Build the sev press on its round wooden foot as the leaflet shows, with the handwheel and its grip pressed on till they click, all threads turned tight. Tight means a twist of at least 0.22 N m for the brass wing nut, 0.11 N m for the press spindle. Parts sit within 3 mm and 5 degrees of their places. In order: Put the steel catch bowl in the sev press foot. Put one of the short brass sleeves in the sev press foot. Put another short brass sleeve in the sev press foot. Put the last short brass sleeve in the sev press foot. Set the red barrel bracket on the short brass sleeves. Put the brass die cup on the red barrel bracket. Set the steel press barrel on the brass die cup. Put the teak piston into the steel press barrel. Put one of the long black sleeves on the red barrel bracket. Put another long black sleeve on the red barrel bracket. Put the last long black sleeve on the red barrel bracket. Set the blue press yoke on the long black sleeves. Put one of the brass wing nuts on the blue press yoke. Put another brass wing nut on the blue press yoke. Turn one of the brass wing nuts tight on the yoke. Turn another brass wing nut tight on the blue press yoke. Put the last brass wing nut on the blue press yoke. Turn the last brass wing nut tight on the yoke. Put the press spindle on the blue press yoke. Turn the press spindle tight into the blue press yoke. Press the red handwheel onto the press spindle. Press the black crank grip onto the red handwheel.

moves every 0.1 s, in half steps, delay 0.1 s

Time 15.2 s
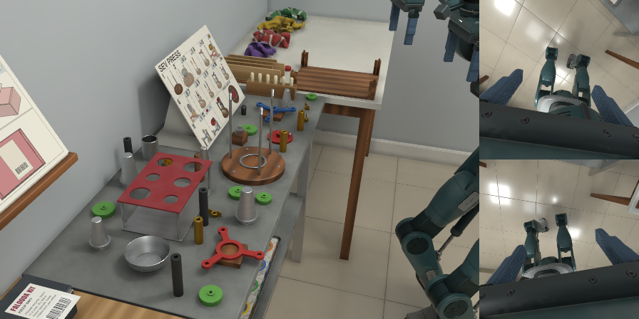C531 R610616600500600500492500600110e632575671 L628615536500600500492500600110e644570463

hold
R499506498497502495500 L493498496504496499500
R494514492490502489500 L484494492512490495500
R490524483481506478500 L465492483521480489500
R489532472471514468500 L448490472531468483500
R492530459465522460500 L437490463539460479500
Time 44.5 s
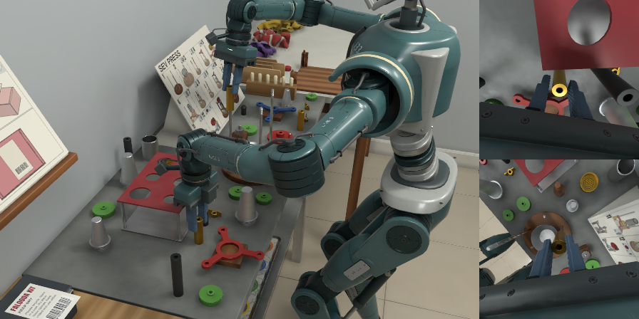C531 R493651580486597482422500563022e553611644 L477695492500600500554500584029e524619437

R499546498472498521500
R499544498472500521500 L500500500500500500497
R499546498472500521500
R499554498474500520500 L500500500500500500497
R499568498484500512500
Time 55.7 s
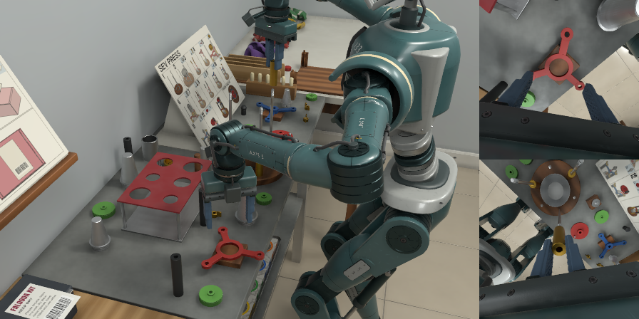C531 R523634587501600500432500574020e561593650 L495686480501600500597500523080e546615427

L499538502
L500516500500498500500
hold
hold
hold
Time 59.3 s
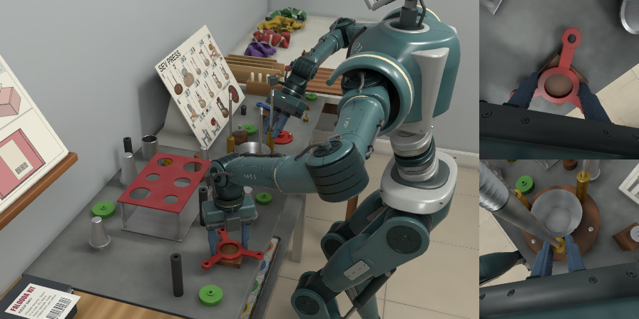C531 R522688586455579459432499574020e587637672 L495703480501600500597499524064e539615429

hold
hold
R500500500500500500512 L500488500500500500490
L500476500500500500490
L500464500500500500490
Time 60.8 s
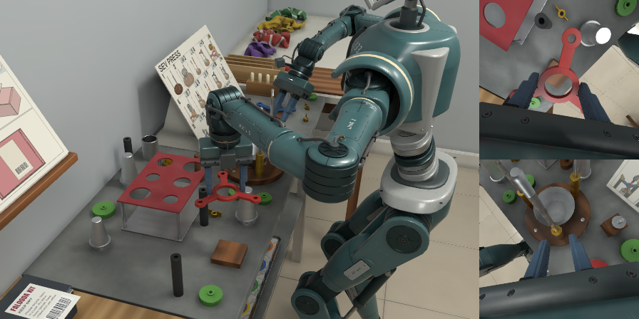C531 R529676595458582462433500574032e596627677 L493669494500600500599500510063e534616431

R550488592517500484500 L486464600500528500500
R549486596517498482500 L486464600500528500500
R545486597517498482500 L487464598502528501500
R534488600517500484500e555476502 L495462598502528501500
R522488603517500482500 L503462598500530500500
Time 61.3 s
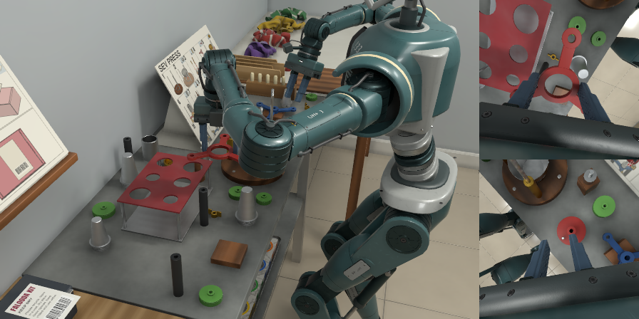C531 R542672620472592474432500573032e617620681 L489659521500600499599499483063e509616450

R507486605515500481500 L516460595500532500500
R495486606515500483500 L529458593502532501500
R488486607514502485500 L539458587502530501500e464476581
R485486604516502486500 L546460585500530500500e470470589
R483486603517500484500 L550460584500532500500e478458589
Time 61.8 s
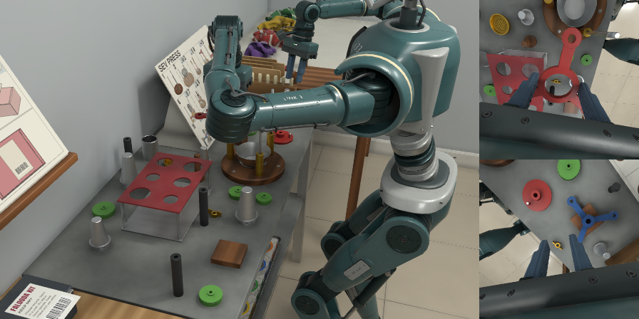C531 R544668649487598487432501574032e622616681 L495648547500600500589500455063e494611474

R484490599514500485500 L550460584500532500500e487450588
R486498585513500489500 L549462581502530501500e493458587
R489510565511500490500 L546472576502528501500e496476584
R493520535 L536502559501522498500e498494564
R497524512502500499500 L523532539501514498500
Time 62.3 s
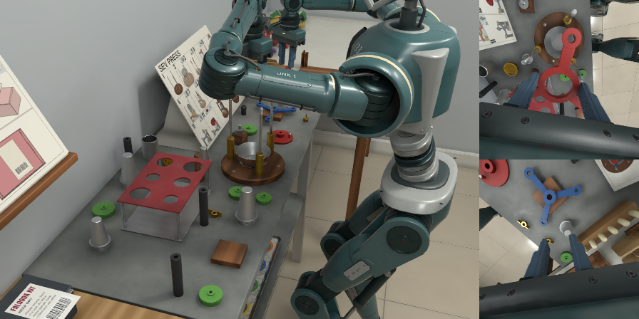C531 R540667673500600499432501574032e616615681 L508638569500600499572500431063e491601499

R499516502 L511538520502508501500
R500504500502500501500 L505528505
L501516498500500500500
hold
hold
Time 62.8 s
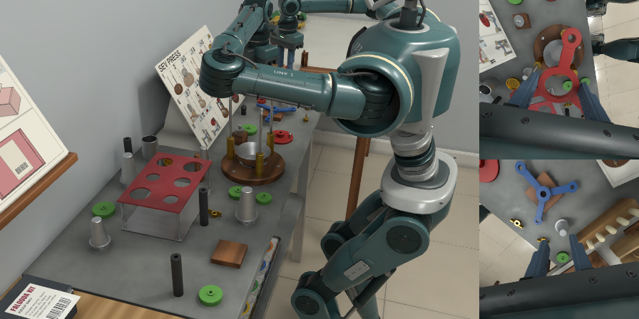C531 R540670675501600500432500573032e615616681 L512646575500600500567500426063e490604504

hold
L502506501
L501514502
L502516501
L502514501
L500514500
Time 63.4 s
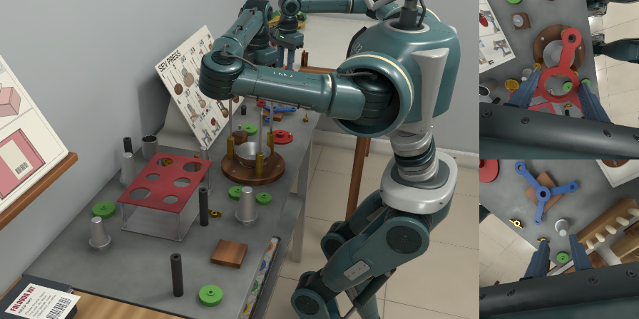C531 R540670675500600500432500573032e615616681 L512648575500600500567500426063e490605504

L500516500
L500520500
L500522500
L500520500
L500516500
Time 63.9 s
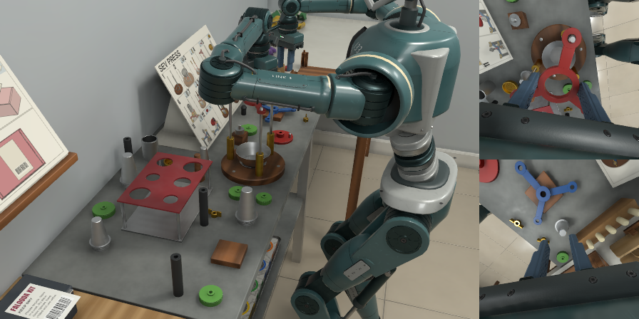C531 R540670675500600500432500574032e615616681 L512654575500600500567500426063e489608504

L500508500
hold
hold
L500510500
L500522500
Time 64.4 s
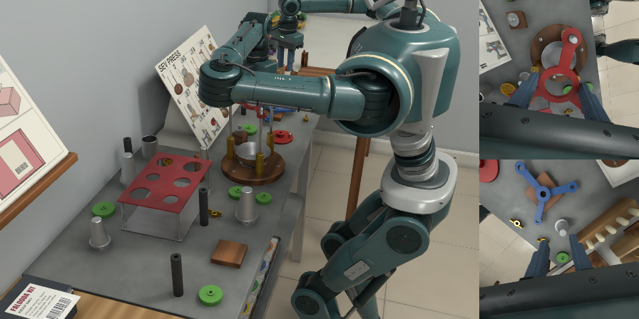C531 R540670675500600500432500574032e615616681 L512656575500600500567500426063e489610504

L500540500
L500556500
L501564498e499528498
L501564498e499524498
L500564500
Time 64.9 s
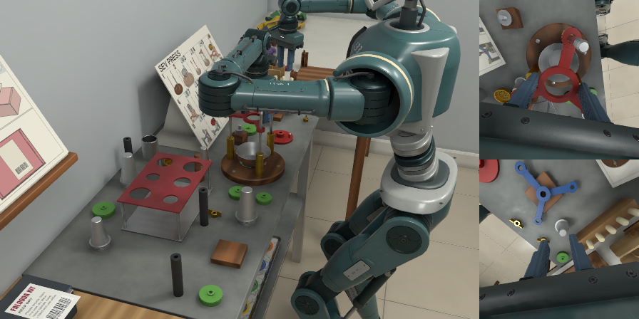C531 R540670675500600500432500574032e615615681 L512668575500600500567500426063e489616504

L500562500
L500546500
L500530500
L499516502
L500510500
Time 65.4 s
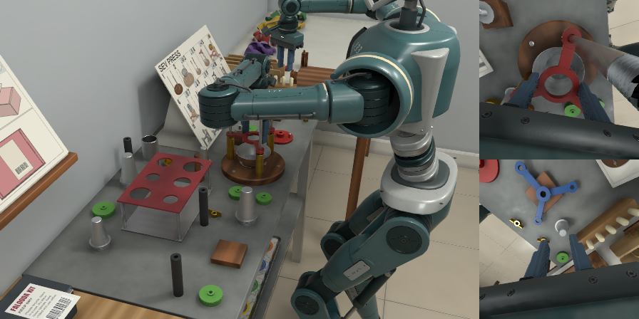C531 R540670675500600500432500573032e615616681 L512683575500600500567500426063e489623504

hold
hold
L500500500
hold
L500502500500500500511
hold
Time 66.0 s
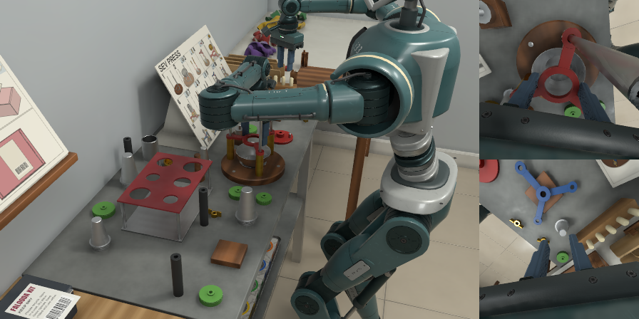C531 R540670675500600500432500574032e615616681 L512684575501600500567499426064e489624504

hold
hold
L500496500
L500484500
L500464500
L500438500
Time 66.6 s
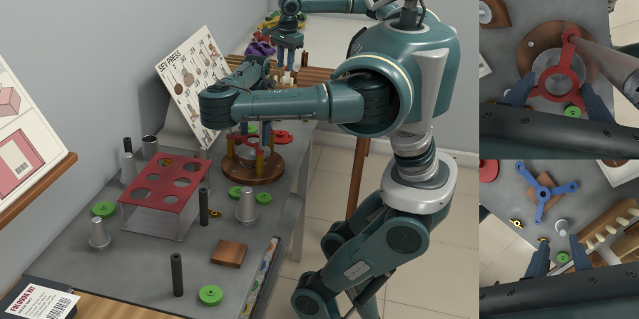C531 R540670675500600500432500573032e615616681 L512683575501600500567500426074e489623504

L500416500
L500400500e501442498
Re498494499 L498394499500498500500
L496394499500494500500
L488402497500484500500
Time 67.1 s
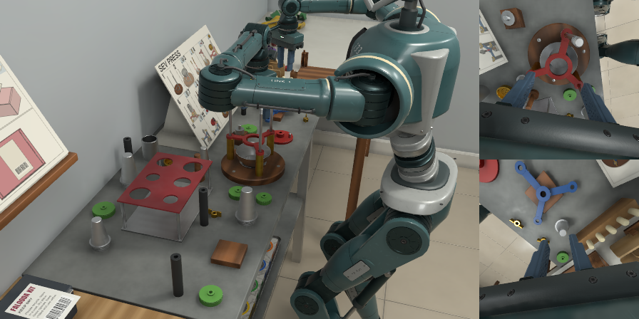C531 R540670675501600500432500574032e615615681 L512660575500600500568500426074e489610503

L469430492500464500500
L452456487500444500500
L444478485498436499500
L437490489498434499500
L421496494500436500500
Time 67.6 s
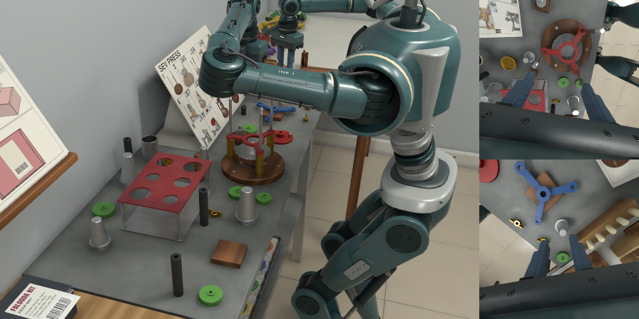C531 R540670675500600500432500573032e615615681 L502642572500600500590500457074e490602500

L407496498500440500500
L398496504500446500500
L392498511499450502500
L394500511499454502500e501494533
L396506512499456502500e504494540
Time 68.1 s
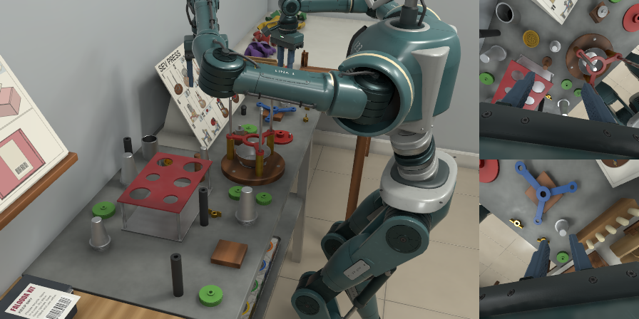C531 R540670675500600500432500574032e615615681 L476641573501600500599499512074e490602501

L402526511499460502500
L419554510499468502500
L449584505499480502500
L478602505501492502500
L495608503501498502500
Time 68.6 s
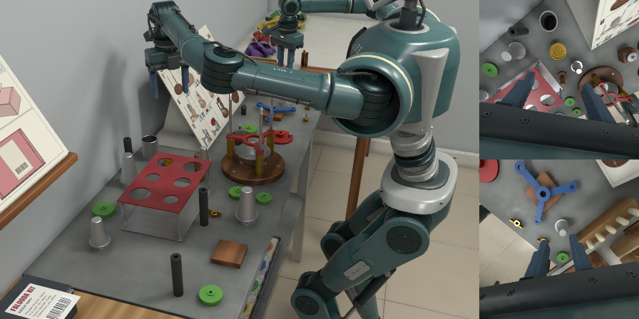C531 R540670675500600500432500574032e615616681 L453652575501600499589500545074e490607511

L499608502e495548495
L500610500500500500500e498542501
L500608500
L500600500
L499582502
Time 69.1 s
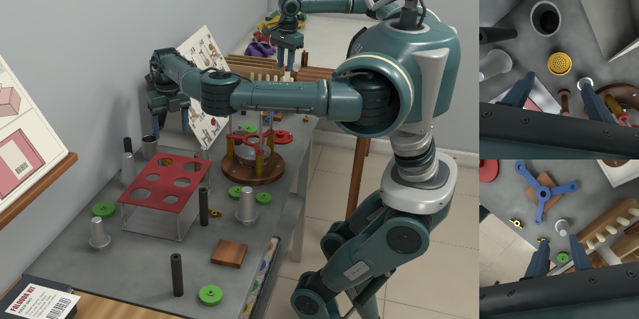C531 R540670675501600500432500574032e615616681 L453683576501600499589500546074e489620511

L502558501
L500534500
L500514500
hold
hold
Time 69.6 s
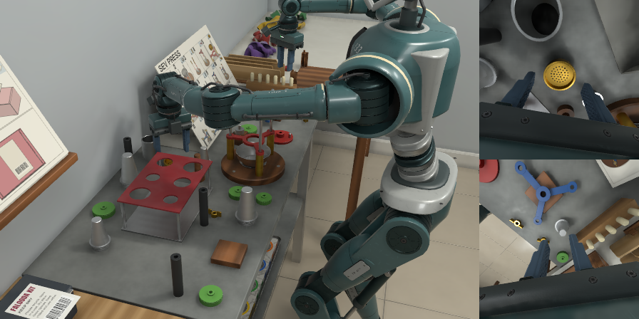C531 R540670675500600500432500574032e615616681 L453697576501600500589500546074e490628512

hold
L500510500
L500522500
L500532500
L500534500
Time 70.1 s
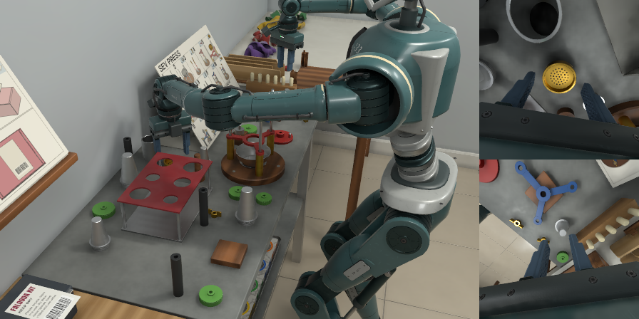C531 R540670675500600500432500574032e615616681 L453700576501600500589500546074e491629513

L500528500
L500518500
L500508500
hold
hold
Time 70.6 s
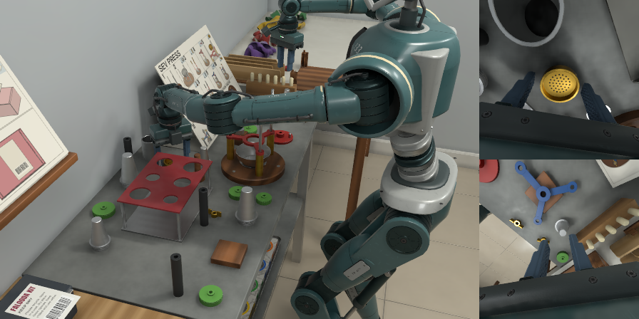C531 R540670675500600500432500573032e615616681 L453705576501600500589500546074e491632514

L500500500500500500478
hold
hold
hold
L500500500500500500492
hold
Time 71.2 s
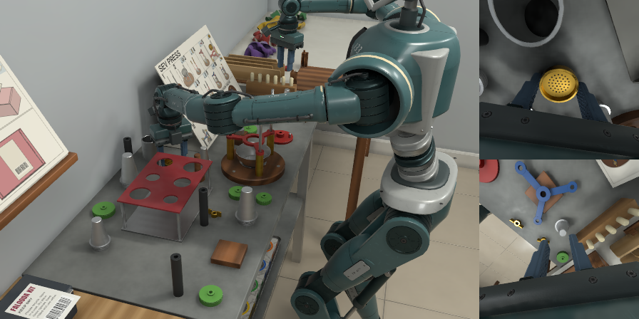C531 R540670675500600500432500574032e615616681 L453705576501600500589500546057e491632514

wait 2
L500490500
L500478500
L500468500
L500462500e495474495
L500456500
L500452500
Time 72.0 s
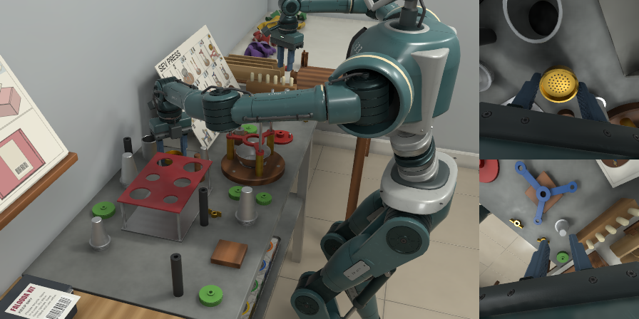C531 R540670675500600500432500574032e615615681 L453699576501600500589500546057e491629513

L500440500
L500424500
L500420500
L500430500
L500450500
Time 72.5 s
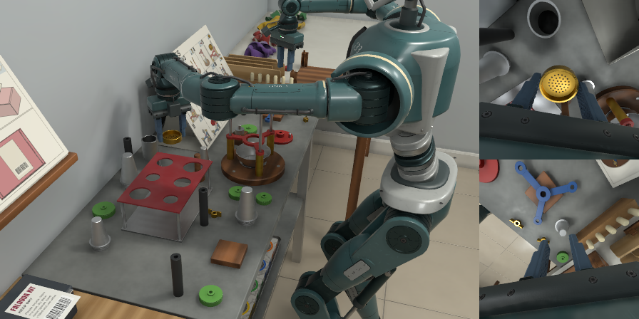C531 R540670675500600500432500574032e615615681 L453681576500600500589500546057e489620510

L500468500
L500486500
hold
hold
B500500501
B500500508
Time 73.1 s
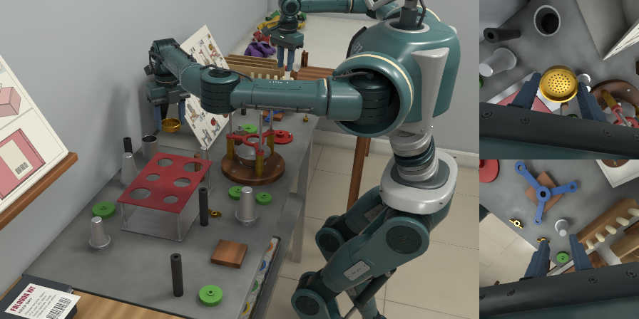C531 R540670675500600500432500573032e615615681 L453674576500600500589500546057e489617510

B500500520
B500500535
B500501548
B500501558
B500501565
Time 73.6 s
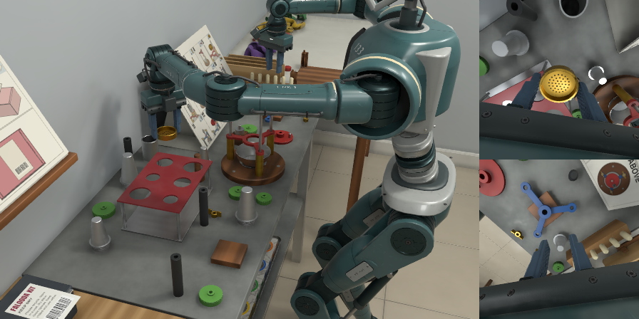C531 R527670668500600500425500566032e602615682 L451674560500600500584500554057e494617499

B500501570
B501501571
B501500569
B500500564
B500501556
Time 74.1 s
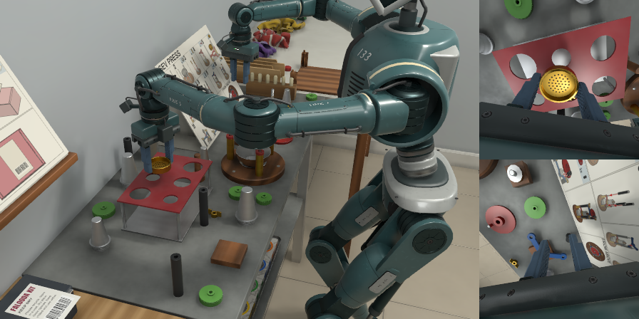C531 R498670643500600501411500545032e566615676 L452674520500600500567500574057e509617471

B500501545
B500501532
B500500517
hold
hold
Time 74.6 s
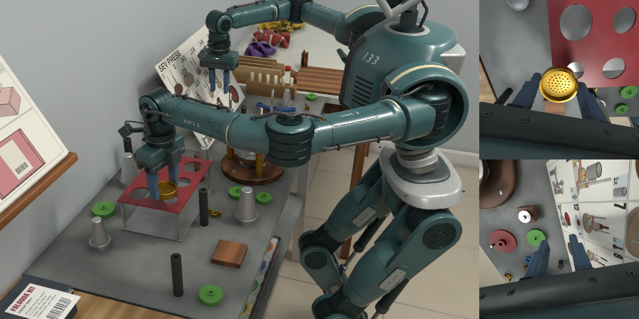C531 R484670626500600501405500530032e547615668 L458674496500600500555500584057e522617458

hold
hold
L506498510
L515496523
L528494543
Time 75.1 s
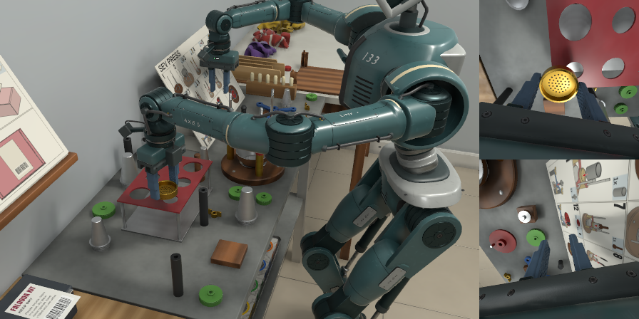C531 R484670626500600501405500530032e547615669 L458674498500600500555500584057e522617458

L540490558
L551488573
L557488583
L556490585e492490523
L556490585501500498504e490488528
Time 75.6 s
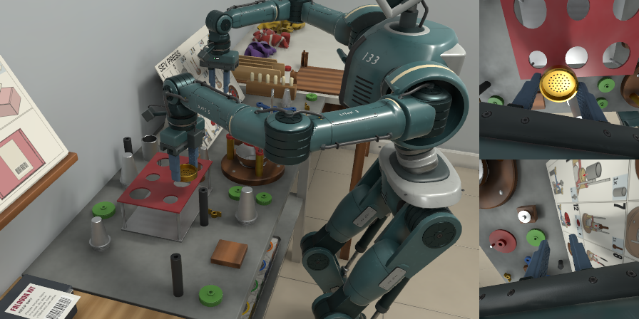C531 R484670626500600500405500530032e547615669 L470671514500600500555500584056e521617460

L559488584
L559488584
L556488585
L556490585
L557490583
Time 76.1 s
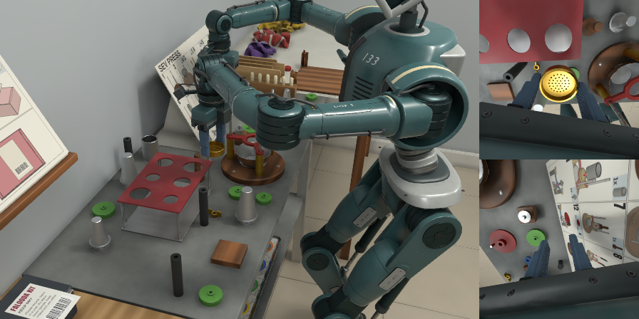C531 R484670626500600501405500530032e547616669 L486668538500600500555500584056e518615470

L559488584e491490558
L557488583e493486564
L556490585e496490569
L555494583e499496572
L552500578e502500569
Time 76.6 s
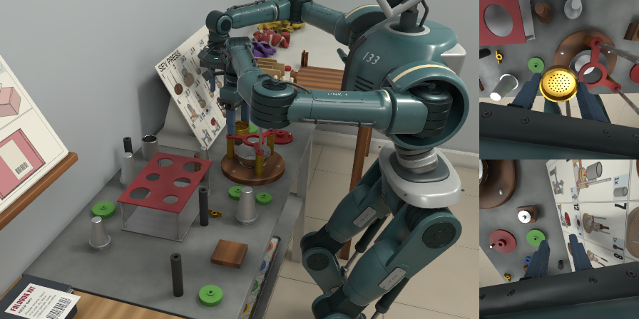C531 R485670626500600501405500530032e547615669 L502666561501600499555500584056e516613487

L540526558e503516550
L525546538e503522536
L512544518
L505530505
L502514501
